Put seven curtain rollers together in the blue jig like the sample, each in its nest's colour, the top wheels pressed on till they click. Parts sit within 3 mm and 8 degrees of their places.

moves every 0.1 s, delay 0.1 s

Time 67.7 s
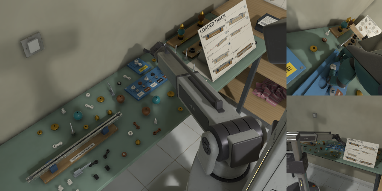C548 R531794576500600500556499583011t517525604i517569605m507534581r492531574l483531565e524738527

R499494499t500502499
R498490498i500498499
R498485498i501497498m500500501r500500501l500500501
R503480495500498500500t500499500i501497499m499502506r499501503l500500502
R512477489500494500500t500499500m500501503
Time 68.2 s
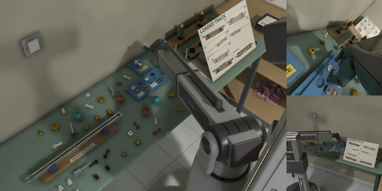C548 R530789575500600500555500583010t517527604i517570605m507534581r492531574l483531565e524734527

R521478480499489500500i499500500m500501503r500501503l500501502
R529482471499485501500m500501502r500500502l500501502
R535487466500483501500t500499500i500501500l500501502
R537492464500482500500l500501503
R537496465500482500500t500499500i500501500
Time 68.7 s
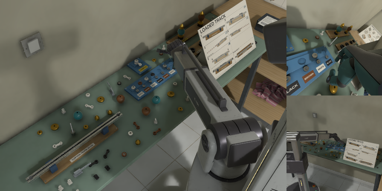C548 R546779561500600500533500594012t517526604i517570605m506536586r491531578l482532569e541724512

R538498464500481500500
R538499464500481500500t500499500
R537500465499481500500
R536504465499482500500
R535508466499482500500
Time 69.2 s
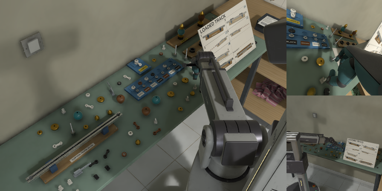C548 R567779541499600500498500600014t517525604i517571605m506536587r491531579l482532570e567723491

R530514471500484499500
R521521479500488499500
R513523487499493500500
R505520494499497500500
R501513498
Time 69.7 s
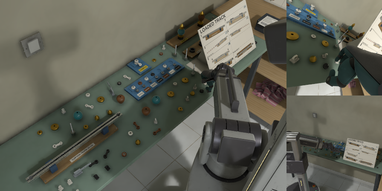C548 R580788529500600500476500597014t517525604i517571605m506536587r491531579l482532570e585729480

R499505500
hold
hold
hold
R495503502
R492507503
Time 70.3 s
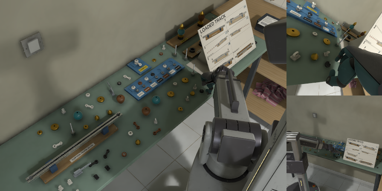C548 R580791529500600500476500597014t517525604i517571605m506536587r491531579l482532570e585732480

R492512503
R493516502
R496516501
R498512500
R499506500
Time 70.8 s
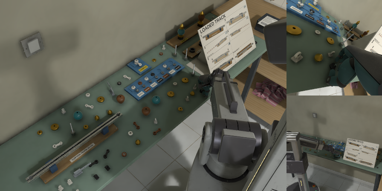C548 R577798530500600500476500597014t517525604i517571605m506536587r491531579l482532570e583738482

hold
Rt500503500i500498501
Rt500505500i500496501
hold
Rt500503500
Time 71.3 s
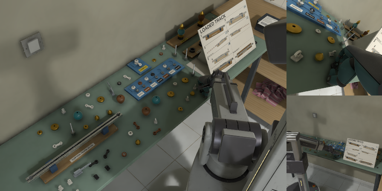C548 R577799531500600500476500597010t517528604i517569604m506536587r491531579l482532570e583739482

Rt500502500i500496500
Rt500502500
Rt500502500i500496500
Rt500502500
Rt500499500i500500501
Rt500500499i500499500m500499497r500499496l501500498
Rt500501499i500498500m500498496l501499497
Rm500498496r500499496l501499497
Rm500499496r500499496l501500497
Rr500499496
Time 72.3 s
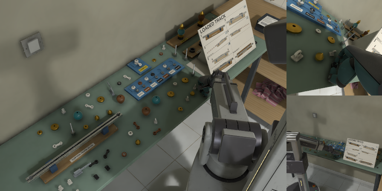C548 R577799531500600500476500597003t517531603i518565603m507534583r491531575l483531567e583739482

Rm500500497r500499496l501500498
R499500499
R499497500
R500494500l500500501
R500492500
R499491500m500500501
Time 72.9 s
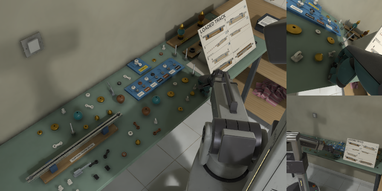C548 R577797531500600500476500597003t517531603i518565604m507534579r492529572l483531564e583738482

R499492500r500500499
R497489501l501501502
R494483503m500500501
R488481507500501499500t500501500r500501500
R480482513500502499500
